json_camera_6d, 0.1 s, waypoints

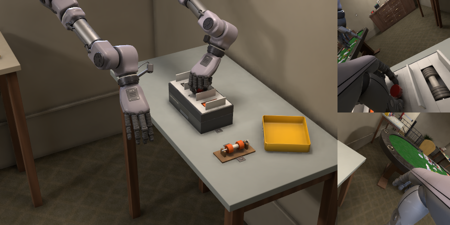R -82 48 1675, 2 84 55, 35 51 -79, 96, tips 15 -12 123, 26 105 124, 5 106 125, -16 106 122, -40 102 103. L 115 -84 1985, 3 83 56, 76 -38 53, 18, tips 15 -23 124, 23 -70 125, 5 -43 74, -11 -40 66, -27 -37 60. Base. Camera 1124, -2 -84 -55
{"right": {"position": [-0.082, 0.048, 1.675], "rotation": [0.938, -0.208, 0.276, 0.345, 0.508, -0.789], "gripper": 0.096, "thumb": [0.015, -0.012, 0.123], "index": [0.026, 0.105, 0.124], "middle": [0.005, 0.106, 0.125], "ring": [-0.016, 0.106, 0.122], "little": [-0.040, 0.102, 0.103]}, "left": {"position": [0.115, -0.084, 1.985], "rotation": [-0.651, -0.404, 0.643, 0.758, -0.384, 0.527], "gripper": 0.018, "thumb": [0.015, -0.023, 0.124], "index": [0.023, -0.070, 0.125], "middle": [0.005, -0.043, 0.074], "ring": [-0.011, -0.040, 0.066], "little": [-0.027, -0.037, 0.060]}, "base": [0.000, 0.000, 0.000]}

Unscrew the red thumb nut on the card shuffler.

{"right": {"position": [-0.082, 0.048, 1.674], "rotation": [0.938, -0.208, 0.276, 0.345, 0.509, -0.789], "gripper": 0.096, "thumb": [0.015, -0.012, 0.123], "index": [0.026, 0.105, 0.124], "middle": [0.005, 0.106, 0.125], "ring": [-0.016, 0.106, 0.122], "little": [-0.040, 0.102, 0.103]}, "left": {"position": [0.113, -0.085, 1.984], "rotation": [-0.150, -0.540, 0.828, 0.988, -0.106, 0.111], "gripper": 0.019, "thumb": [0.014, -0.023, 0.124], "index": [0.022, -0.069, 0.125], "middle": [0.005, -0.044, 0.073], "ring": [-0.011, -0.040, 0.065], "little": [-0.027, -0.037, 0.060]}, "base": [0.000, 0.000, 0.000]}
